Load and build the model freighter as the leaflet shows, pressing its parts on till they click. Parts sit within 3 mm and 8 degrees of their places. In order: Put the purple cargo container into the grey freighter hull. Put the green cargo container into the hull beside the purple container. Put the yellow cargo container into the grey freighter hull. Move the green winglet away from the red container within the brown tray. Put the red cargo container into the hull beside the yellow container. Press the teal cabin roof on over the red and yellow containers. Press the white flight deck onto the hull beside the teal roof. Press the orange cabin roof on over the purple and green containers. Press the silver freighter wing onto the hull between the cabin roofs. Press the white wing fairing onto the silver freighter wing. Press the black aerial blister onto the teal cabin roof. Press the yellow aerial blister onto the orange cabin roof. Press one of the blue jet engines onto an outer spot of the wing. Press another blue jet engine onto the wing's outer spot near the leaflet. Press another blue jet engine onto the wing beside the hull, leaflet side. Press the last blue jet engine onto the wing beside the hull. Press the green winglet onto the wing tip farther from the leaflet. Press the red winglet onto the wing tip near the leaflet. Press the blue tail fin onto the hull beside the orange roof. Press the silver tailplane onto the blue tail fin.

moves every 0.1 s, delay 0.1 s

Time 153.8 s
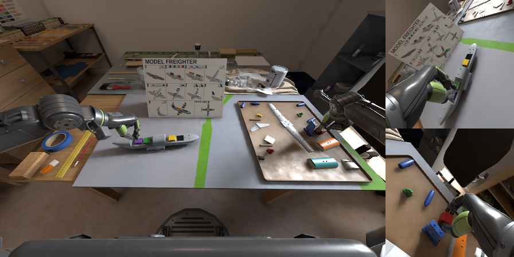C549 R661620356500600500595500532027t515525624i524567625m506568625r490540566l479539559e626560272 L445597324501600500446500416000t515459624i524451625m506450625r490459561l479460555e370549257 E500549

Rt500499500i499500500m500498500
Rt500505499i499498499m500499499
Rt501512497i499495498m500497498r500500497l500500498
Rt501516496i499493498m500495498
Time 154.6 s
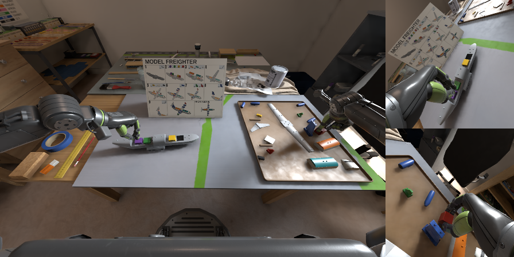C549 R661620356500600500595500532023t515527624i524565625m506566625r490540562l479539556e626560272 L445597324501600500446500416000t515459624i524451625m506450625r490459561l479460555e370549257 E500549

R500486499
R499480499r500501497l500500498
R499474500
R500473499
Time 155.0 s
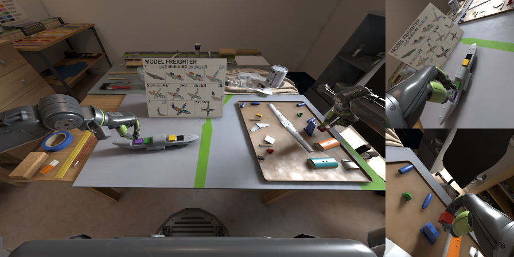C549 R661613356500600500595500532023t515527624i524565625m506566625r490540558l479540553e626558271 L445597324501600500446500416000t515459624i524451625m506450625r490459561l479460555e370549257 E500549

R500478499r500501498l500501498
R499486499
hold
Rt501514497r499502499l500501499
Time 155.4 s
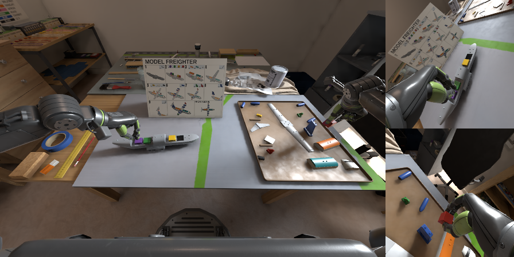C549 R661605356500600500595500532023t515527624i524565625m506566625r490541556l478541551e627556271 L445597324501600500446500416000t515459624i524451625m506450625r490459561l479460555e370549257 E500549

hold
hold
hold
R499488500
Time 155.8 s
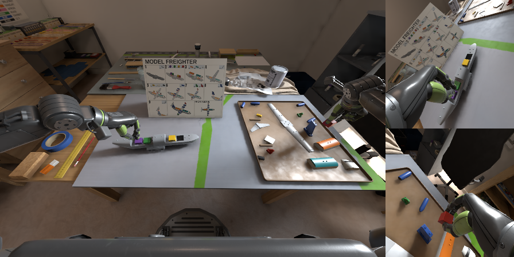C549 R661605356500600500595500532023t515527624i524565625m506566625r490543556l478542551e627556271 L445597324501600500446500416000t515459624i524451625m506450625r490459561l479460555e370549257 E500549

R495478499500499500500
R476481497500494500500
R456490495500490500500
R443496495500488500500
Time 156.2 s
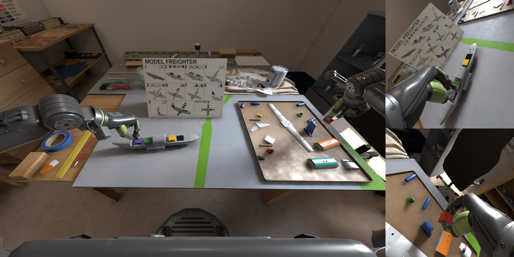C549 R654599355501600500593499538023t515527624i524565625m506566625r490543556l478542551e628554269 L445597324501600500446500416000t515459624i524451625m506450625r490459561l479460555e370549257 E500549

R437498495500486501500e504496491
R434499494500486501500
R433500494500486501500
R433500494499485501500
